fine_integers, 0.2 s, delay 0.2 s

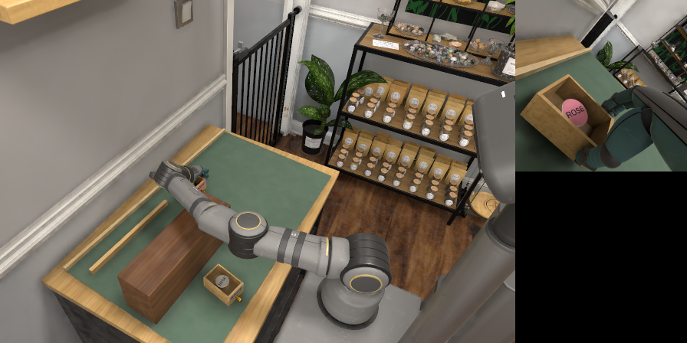R 622 -189 56, 2 -19 -98, -7 -98 19, 53, tips 13 8 105, 18 73 105, 3 74 105. Base. Camera 101 537 939, 29 -68 -68, -89 -44 7
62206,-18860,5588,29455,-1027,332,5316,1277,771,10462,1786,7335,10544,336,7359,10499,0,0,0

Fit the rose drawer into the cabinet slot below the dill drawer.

62205,-18803,5997,29443,-1032,333,3851,1388,3167,10121,1764,5904,10454,343,6392,10346,-3,10,1
